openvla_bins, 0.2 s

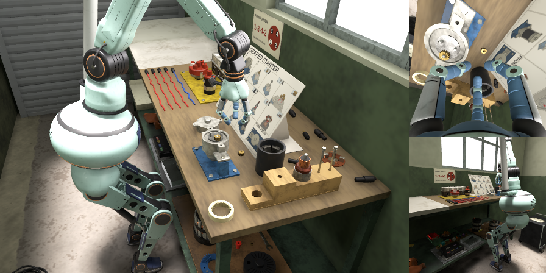R 100 -57 1132, 6 82 57, 94 -25 25, 29, tips 0 -23 146, 20 11 147, -19 11 147. Base. Camera 1509, 0 -84 -55

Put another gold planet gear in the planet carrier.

145 133 146 140 168 155 53 128 128 128 128 128 128 128 128 128 128 128 128
